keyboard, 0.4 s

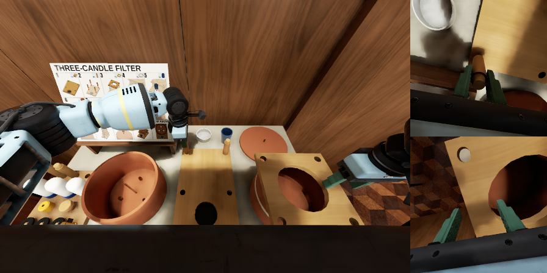R 378 376 137, 1 100 0, -100 1 1, 65. L -88 470 353, 3 100 0, 3 -1 -100, 26. Base. Head 0 51. Camera 557, 0 78 63, 100 0 0

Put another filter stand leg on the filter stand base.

L> f11 x11
